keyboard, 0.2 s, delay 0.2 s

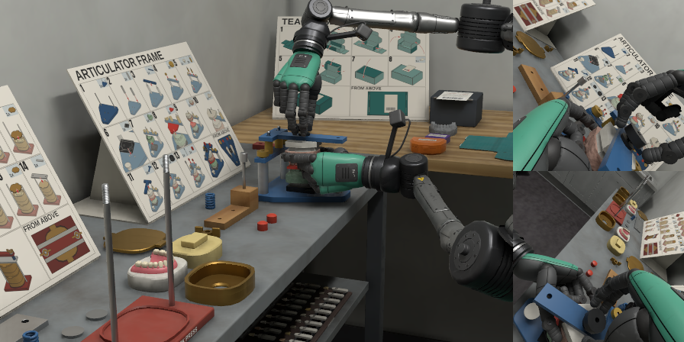R 86 341 1548, -1 100 1, -39 1 -92, 36, tips 15 21 124, 24 72 125, 6 72 125, -10 40 66, -22 39 59. L 85 393 1537, -49 1 87, 87 0 49, 43, tips 14 -8 124, 14 -86 125, 6 -45 63, -10 -43 56, -22 -42 51. Base. Camera 479, 0 27 96, 100 1 0

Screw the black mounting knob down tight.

R> q9 x1 L> x15
